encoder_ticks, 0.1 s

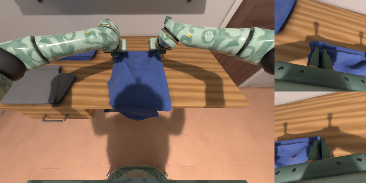R joints 109 27 -97 88 -149 72 47, 728 -104 879, 70 8 -71, 11 -99 0, 10. L joints 104 25 -90 88 70 -84 -85, 722 105 872, 69 1 -72, 1 -100 0, 10. Torso joints 172. Base. Head 0 54. Camera 219 0 1192, 58 0 -81, 0 -100 0
3290,2351,947,3045,356,2871,2585,10,3228,2330,1025,3045,2846,1092,1084,10,172,0,0,2048,2048,2666

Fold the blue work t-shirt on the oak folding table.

3259,2319,954,2957,377,2826,2553,6,3206,2300,1025,2962,2825,1146,1030,5,172,0,0,2048,2048,2665
